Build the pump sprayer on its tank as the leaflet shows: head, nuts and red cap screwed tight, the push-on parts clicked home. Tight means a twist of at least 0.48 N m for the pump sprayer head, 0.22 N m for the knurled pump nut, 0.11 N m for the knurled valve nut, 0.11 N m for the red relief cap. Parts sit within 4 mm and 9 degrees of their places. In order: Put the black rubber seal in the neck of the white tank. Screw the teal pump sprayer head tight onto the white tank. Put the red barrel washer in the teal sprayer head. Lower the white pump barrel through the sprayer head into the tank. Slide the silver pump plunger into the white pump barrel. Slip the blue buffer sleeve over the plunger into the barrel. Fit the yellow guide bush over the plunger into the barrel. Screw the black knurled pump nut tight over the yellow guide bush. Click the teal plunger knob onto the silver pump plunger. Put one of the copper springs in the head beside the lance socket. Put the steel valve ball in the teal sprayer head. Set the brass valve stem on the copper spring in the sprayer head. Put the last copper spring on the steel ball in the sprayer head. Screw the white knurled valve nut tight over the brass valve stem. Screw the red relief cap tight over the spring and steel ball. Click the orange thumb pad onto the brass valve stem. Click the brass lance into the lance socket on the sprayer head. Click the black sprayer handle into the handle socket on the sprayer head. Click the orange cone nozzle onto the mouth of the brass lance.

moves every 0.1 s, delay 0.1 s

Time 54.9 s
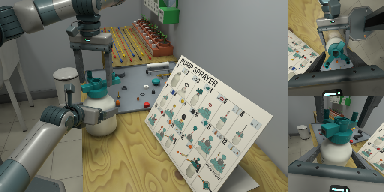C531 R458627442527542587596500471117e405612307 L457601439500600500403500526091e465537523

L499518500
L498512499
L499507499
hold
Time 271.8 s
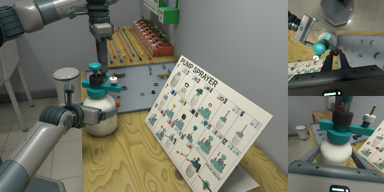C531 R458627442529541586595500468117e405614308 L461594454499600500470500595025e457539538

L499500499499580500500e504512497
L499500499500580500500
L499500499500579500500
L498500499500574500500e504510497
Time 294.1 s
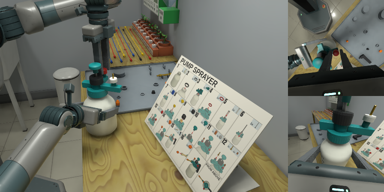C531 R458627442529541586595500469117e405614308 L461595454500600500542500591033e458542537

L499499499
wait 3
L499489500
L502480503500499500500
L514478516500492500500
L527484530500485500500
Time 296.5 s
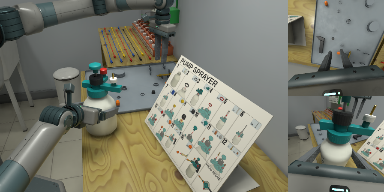C531 R458627442528542586595500469117e405614308 L520612517499600499441500581036e444553556

L524552526501487499500e510515490
L517553518501491499500
L510547510501494499500
L505538504
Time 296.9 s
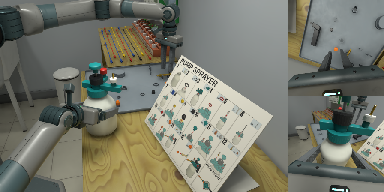C531 R458627442528542586595500469117e405614308 L527628525499600500430499572036e447558554

L501524501
hold
hold
hold
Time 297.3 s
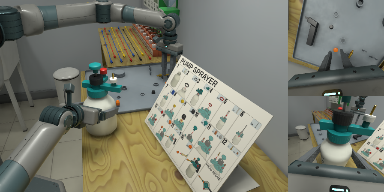C531 R458627442528542586595500469117e405614308 L528636526499600500429499570036e448561553

L499499500500500499500
hold
hold
hold
L499498499
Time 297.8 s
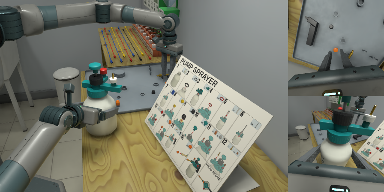C531 R458627442528542586595500469117e405614308 L528636526500600500429500570036e447562553

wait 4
L499498499
hold
hold
L499504499
L499511499
L499518499
L499521499
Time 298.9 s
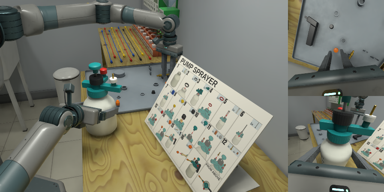C531 R458627442528542586595500469117e405614308 L528638525500600500429500570036e448562553

L499521499
L498518499
L498512499
L499507499
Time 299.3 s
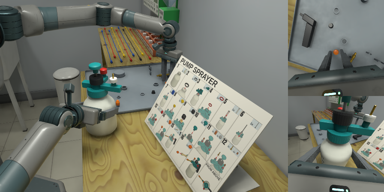C531 R458627442528542586595500469117e405614308 L528645525500600500429500570036e448565552

L499502499
hold
hold
L499498500500500500464
hold
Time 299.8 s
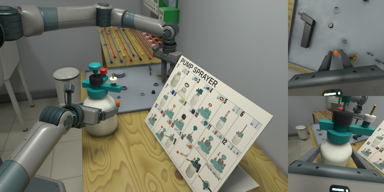C531 R458627442528542586595500469117e405614308 L528646525500600500429500570036e448566552

hold
hold
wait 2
L498488498
L496477495500502500500
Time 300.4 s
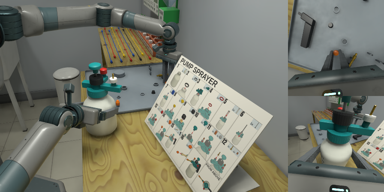C531 R458627442528542586595500469117e405614308 L528646525500600500429500570023e448566552

L489463484500506500500
L481455470500511500500e498482504
L473452457500516500500
L468453449500519500500
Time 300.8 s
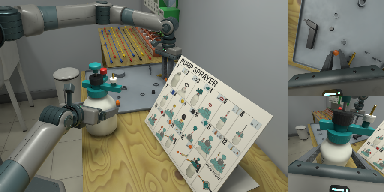C531 R458627442528542586595500469117e405614308 L526638522500600500432500573023e447563553

L464455443500521501500
L462457441500522501500
L461458439500523501500e508485491
L461459439500523501500
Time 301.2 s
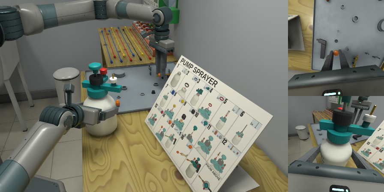C531 R458627442528541586595500469117e405614308 L517624506501600500449500586023e446558554

L461459438500523501500
L461460438499523501500
L461459438499524501500
L461460438499524501500e520482474
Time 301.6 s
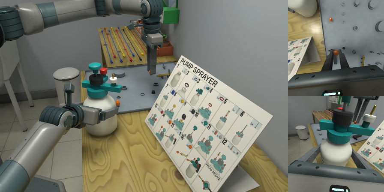C531 R458627442528541586595500469117e405614308 L505612488501600501471500596023e449553551

L461459438500524501500
L461460438500523501500
L461459438500523501500
L461460439500523501500
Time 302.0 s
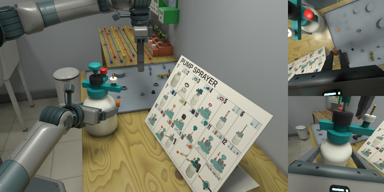C531 R458627442528541586595500469117e405614308 L494600469501600500495500600023e455547543

L461461439500523501500e523476456
L462463440500523501500e522476453
L463467442500522500500e520476452
L465473446500520500500e518480452
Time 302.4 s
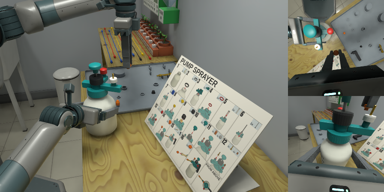C531 R458627442528541586595500469117e405614308 L483588451500600500520500598023e462540530

L472486457500516500500e514488463
L480498470499511501500e510497474
L489504483499506501500
L494504492
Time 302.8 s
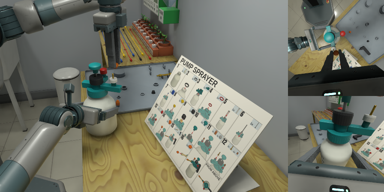C531 R458627442528541586595500469117e405614308 L474582436500600501538499593023e467535518

hold
L498500499
hold
hold
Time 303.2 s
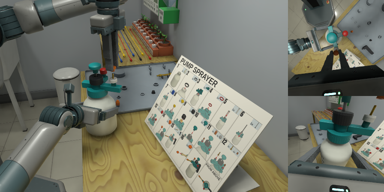C531 R458627442528542586595500469117e405614308 L472584434499600500540500592023e467536517

hold
hold
L499500501
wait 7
L498500499
L498501499
L498502499501500500500
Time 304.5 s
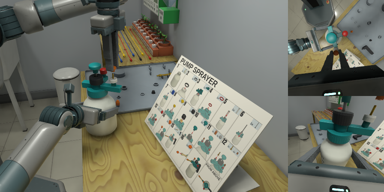C531 R458627442528542586595500469117e405614308 L472584435499600500540500592023e467536517

L498503500
L498504500
L499504500
L499504500
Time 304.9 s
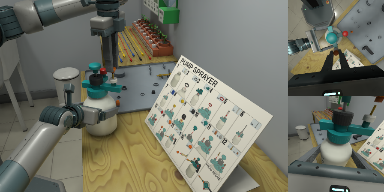C531 R458627442528542586595500469117e405614308 L472585434499600501540500592023e467536517

L499503500
L498503500
L498502500
L498502500
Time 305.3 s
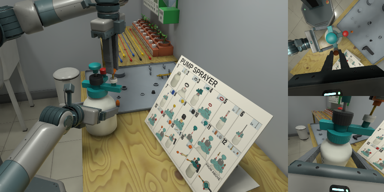C531 R458627442528542586595500469117e405614308 L472586435499600501540500592023e468537517

L499502499
L499502499
L499502499
L499502500
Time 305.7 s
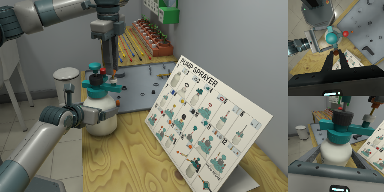C531 R458627442528542586595500469117e405614308 L472587435499600501540500592023e468538517

L499502500
L499503500
hold
L499504500
L499505500
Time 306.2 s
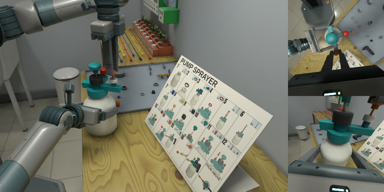C531 R458627442528542586595500469117e405614308 L472588434500600501540500592023e468538517

L499506500
L499506500
L498507500
L499508500
L499509500
R499499500 L499499500500500500500
hold
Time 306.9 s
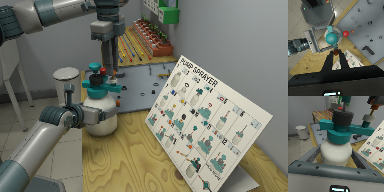C531 R458627442528541586595501469117e405614308 L472588434500600500540500592023e468538517

hold
hold
hold
hold
L499500500500500500514
